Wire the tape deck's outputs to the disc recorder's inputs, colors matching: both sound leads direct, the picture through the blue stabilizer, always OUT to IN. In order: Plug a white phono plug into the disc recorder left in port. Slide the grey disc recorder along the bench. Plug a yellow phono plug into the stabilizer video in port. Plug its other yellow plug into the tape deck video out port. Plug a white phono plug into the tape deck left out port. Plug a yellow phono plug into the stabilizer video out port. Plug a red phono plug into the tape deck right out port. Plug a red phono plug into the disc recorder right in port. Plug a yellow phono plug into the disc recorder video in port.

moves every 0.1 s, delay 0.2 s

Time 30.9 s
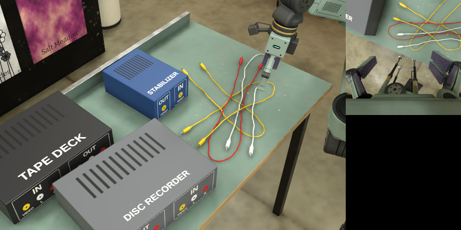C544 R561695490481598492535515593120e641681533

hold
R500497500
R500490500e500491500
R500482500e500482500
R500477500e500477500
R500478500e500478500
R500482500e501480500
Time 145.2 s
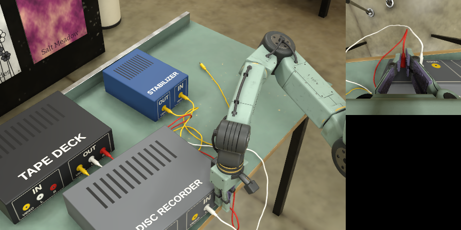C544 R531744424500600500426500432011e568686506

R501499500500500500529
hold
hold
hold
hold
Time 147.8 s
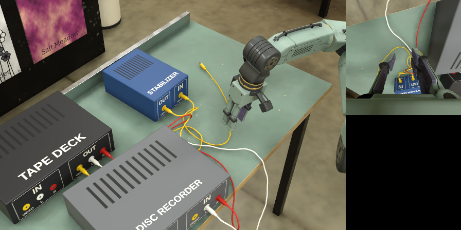C544 R542721483480597514419492442040e631683516

R498499554513503509500
R498500555510504506500
R498500556507504502500
R498500555505504500500e508503498
R498500555504504499500e505501499
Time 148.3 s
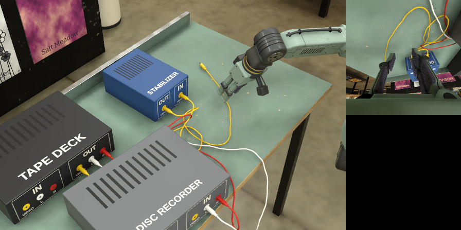C544 R541720512470589534417492446040e644690514

R499500555504503499500e501503500
R499500554503503499500e499503501
R498500555503504500500e496507503
R498501555504504500500e491511505
R497502556504503500500e490510505
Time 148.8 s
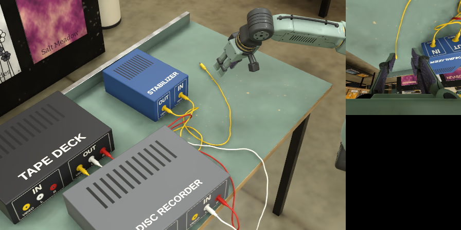C544 R541720542473588540413496451040e644692515

R496504554503503501500e490507504
R494507553503503502500e487508505
R488516546502502502500e483510506
R482525537501502502500
R480530518
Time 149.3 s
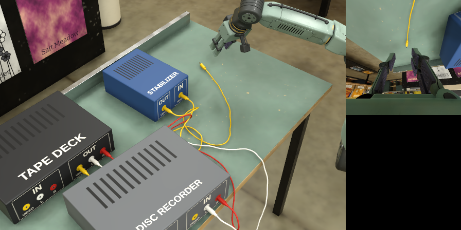C544 R538724570474586544411496455040e637696517

R481529502
R486522496501500501500
R492513497
R497506499
hold
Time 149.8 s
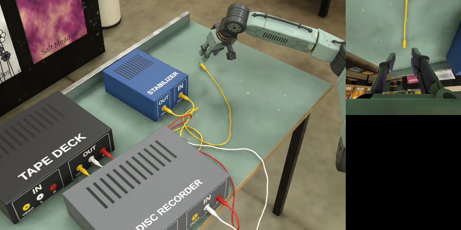C544 R530736574474585545410495456040e631703519

hold
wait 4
R499502501497500499488
R498505502494500497500e488494502
R497507503490500494500
R497509504487500491500
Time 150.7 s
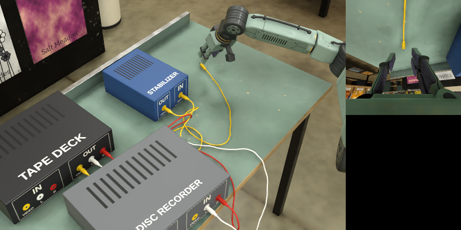C544 R530737574474587543410495456036e628703520

R496511504485500490500
R496511504484500491500
R496511505484500491500
R496512505485500490500
R496516503488500492500
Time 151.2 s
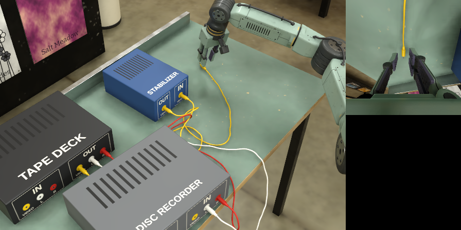C544 R528743576489598518410497457028e609700521

R498518502491500494500
R500517502495501496500
R500511501
R500506500500500500500
hold
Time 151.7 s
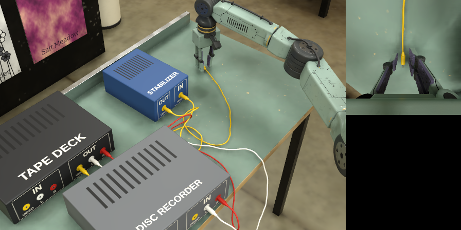C544 R527751578500600500409500458028e594702519

hold
hold
hold
R500500500500500500472
hold
hold
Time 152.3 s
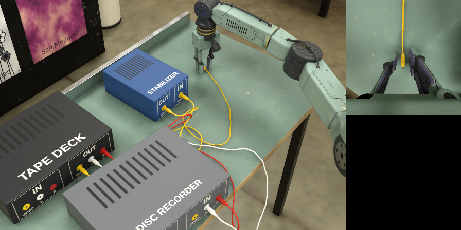C544 R527752578500600500410500457026e594703519

hold
hold
hold
hold
hold
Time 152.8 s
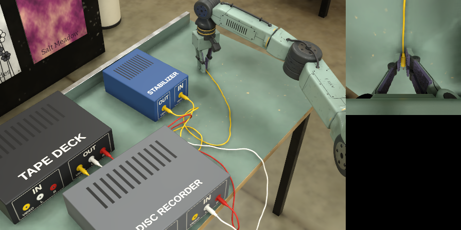C544 R527752578500600500410500457011e594703519

hold
hold
R500490500
R501479499501500500500
R503467491505500503500e522484504
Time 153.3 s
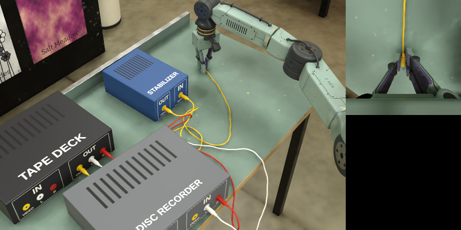C544 R527750578500600500410500457011e594702519

R505460483509499506500e542483506
R507458477513499508500e552484504
R507461472514498509500
R508469465514498510500
R510474459514498511500
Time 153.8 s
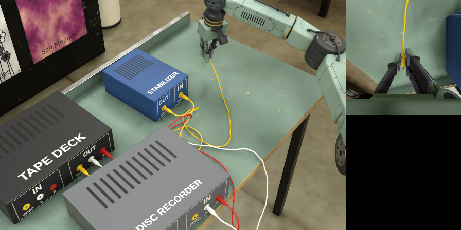C544 R529730568489598519410499456011e615694520

R513481452514497510500
R513487450511497508500e541500492
R513492447506497506500e532498492
R514496447501497502500
R514499446498497500500
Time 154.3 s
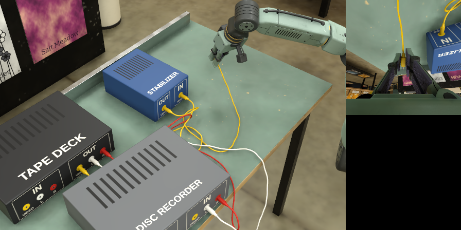C544 R536721543472587540413495451011e639693516

R514500445497497500500
R512500445497497500500e507496497
R511501444496497499500e503493498
R509501445493497497500e494493501
R507500444490497495500e486491503
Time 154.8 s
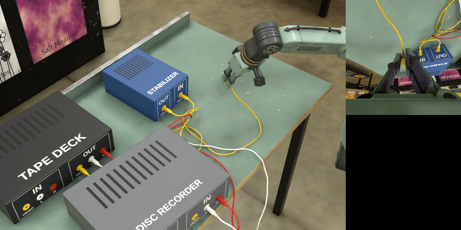C544 R543720513470588536416493446011e644692514

R504500445488497492500e478487505
R503501446486497489500e476476502
R501501444486497488500e472468499
R499500443487497489500e466473499
R496500443489497490500e459480500
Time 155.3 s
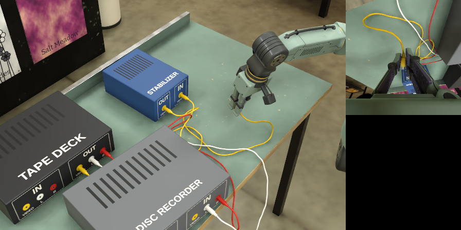C544 R545721484483597515418494444011e633682515

R494500443491497491500e450488501
R493499443494497493500e447489499
R492499442496497494500e447483493
R491500443497497497500e448483488
R489500443e440498489
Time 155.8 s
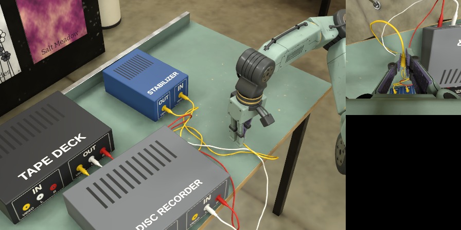C544 R542721453497600502420499440011e608672514

R488500444498497503500e439505487
R486500444498497505500e440506483
R484501446498497505500e444504478
R483503446497497505500e443508473
R482510447497497503500e444511469
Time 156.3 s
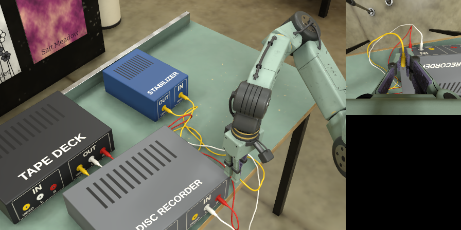C544 R535721424493600500423495436011e577671505

R484518451498498500500e451508467
R487531460500498496500
R489541470501498494500
R488541487501499495500
R486535500501499496500
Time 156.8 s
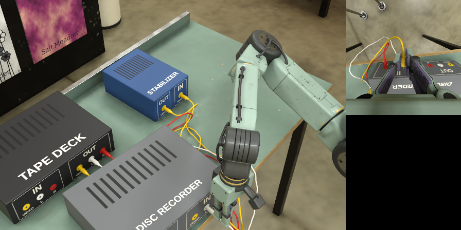C544 R527734400497600499426497433011e551676489

R488522506
R492511506
R496504504
hold
hold
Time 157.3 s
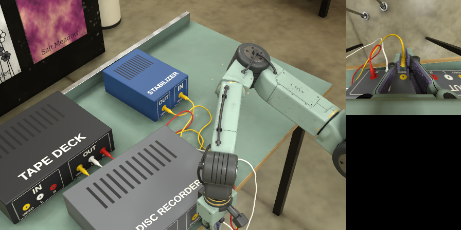C544 R522744402500600500427500432011e548683488

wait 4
R496500505
R491500509e504499504
R490500511e505499505
R491500509
R492500508
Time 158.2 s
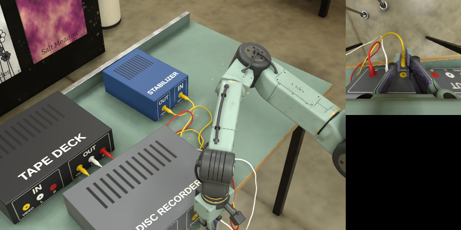C544 R519744404500600500427500432011e550683490

R493500508
R494500507
R493500508
R493500508
R492501508501501501500
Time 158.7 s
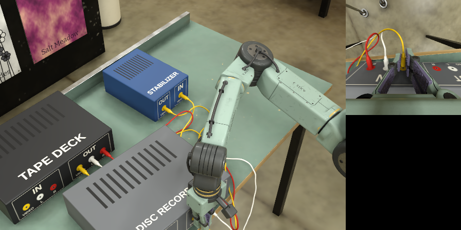C544 R516744408500600499427500432011e551684492

R493501507
hold
hold
R499500502
R501500499
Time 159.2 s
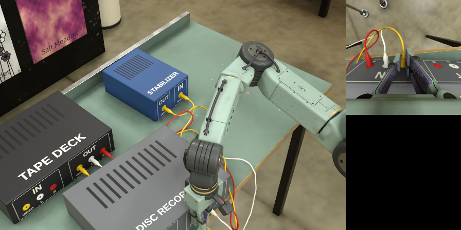C544 R515744409501600499427500432011e551684492

R502500499
hold
hold
R501500500500500499529
hold
